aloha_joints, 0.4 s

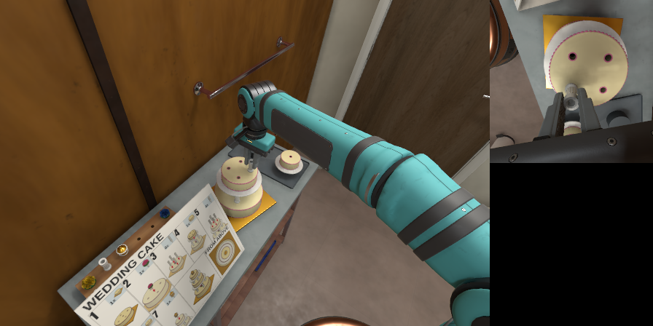R joints 28 5 97 0 78 62, 629 -300 203, 0 0 -100, 100 0 0, 18. Camera 372 173 763, 35 -59 -72, -83 -56 6
[0.485, 0.081, 1.701, -0.001, 1.355, 1.088, 0.17]

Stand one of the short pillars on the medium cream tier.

[0.485, 0.081, 1.701, -0.001, 1.355, 1.088, 0.36]
